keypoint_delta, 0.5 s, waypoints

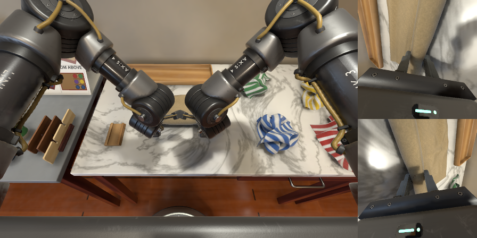R 95 535 378, 1 80 60, 1 -60 80, 34. L -87 535 380, 0 80 60, -1 60 -80, 35. Base. Head 0 54. Camera 1392, 0 81 58, 100 0 0

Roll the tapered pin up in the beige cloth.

R499505493500495506500501497 L500505493501496506500502497 B500500500 E501500
